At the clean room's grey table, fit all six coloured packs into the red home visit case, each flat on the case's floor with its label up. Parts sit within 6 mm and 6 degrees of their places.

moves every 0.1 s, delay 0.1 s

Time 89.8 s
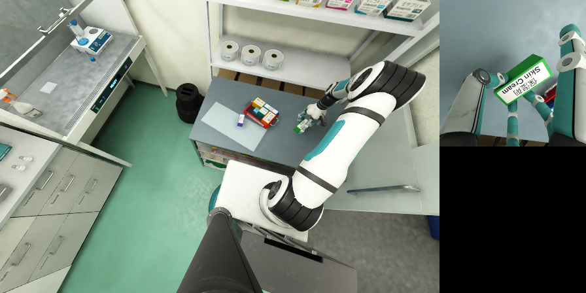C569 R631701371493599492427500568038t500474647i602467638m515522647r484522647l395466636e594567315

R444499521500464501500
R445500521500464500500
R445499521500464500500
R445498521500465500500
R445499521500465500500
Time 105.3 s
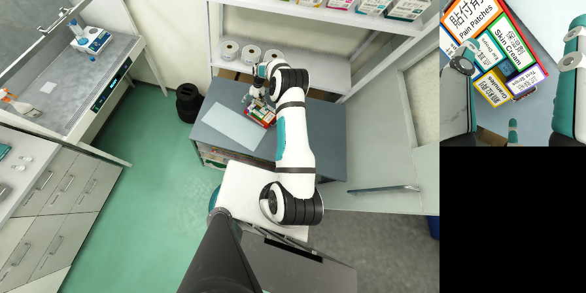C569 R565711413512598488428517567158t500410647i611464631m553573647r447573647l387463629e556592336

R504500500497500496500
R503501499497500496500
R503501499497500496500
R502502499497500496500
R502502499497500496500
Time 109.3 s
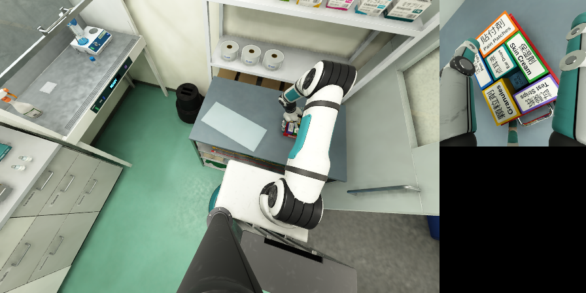C569 R634715372557581483423559523158t500410647i613463629m553572648r447573647l387463629e580580328

R531498488499495497500
R528498489499496497500m499496501
R524498491499497497500m499497501
R519498493500498498500
R515498495500499498500m499498500r501497500
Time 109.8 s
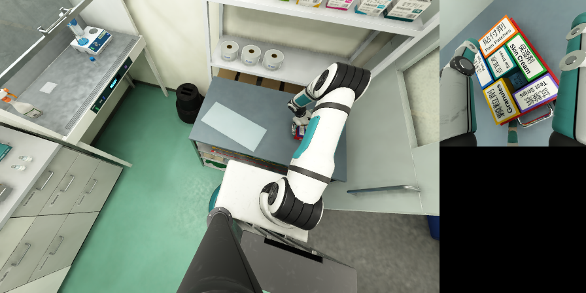C569 R648714367561578486424563517158t500410647i613463629m553572647r447573647l387463629e587580325

R511498496500499498500
R507498497
R504498498r501497501
hold
Rr501496502
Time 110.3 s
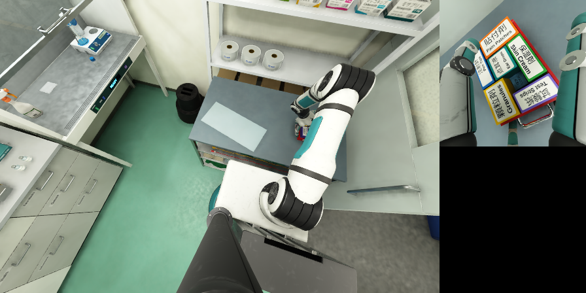C569 R651714366563577487425564516158t500410647i613463629m553573646r447574645l387463629e589580324

hold
R500499499
Rm499497502
Rr501496502
R496496500
R488491502r501496502
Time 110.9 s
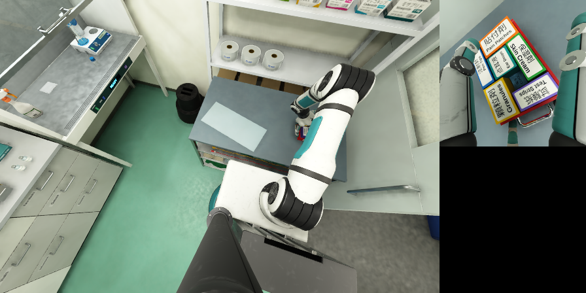C569 R651714366563577487425564516158t500410647i613463629m553572647r447573647l387463629e588579325

R479481503m500501500r501499501
R473468505m501502499r500502499
R472458504
R476453503r499502499
R483458502m500501499
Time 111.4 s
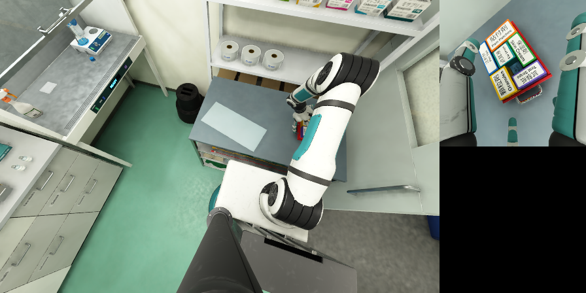C569 R638698369563577487425564516158t500410647i613463629m553572647r448572647l387463629e579565320

R489468502
R494481501
R498492500
hold
hold
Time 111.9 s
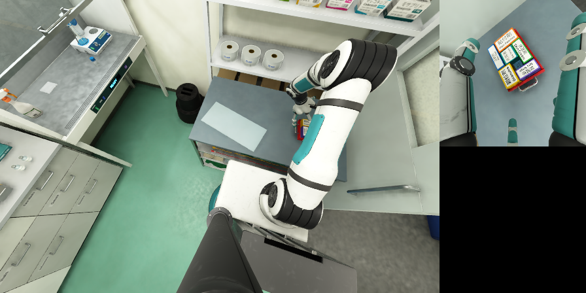C569 R634686370563577487425564516158t500410647i613463629m553573646r447573647l387463629e576559317

R501499498
hold
hold
hold
hold
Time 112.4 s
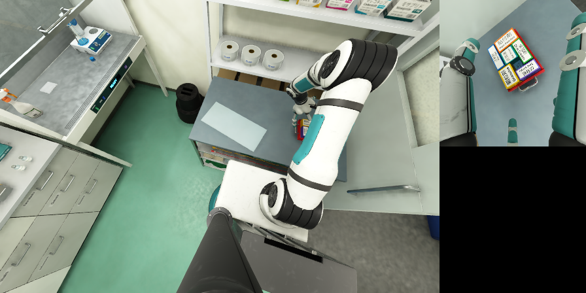C569 R634686370563577487425564516158t500410647i613463629m553573646r447573647l387463629e576559317

hold
hold
hold
hold
hold
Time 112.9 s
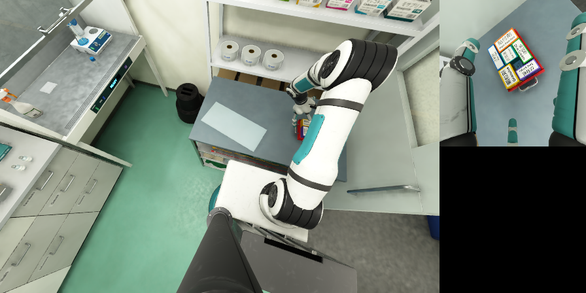C569 R634686370563577487425564516158t500410647i613463629m553573646r447573647l387463629e576559317

done
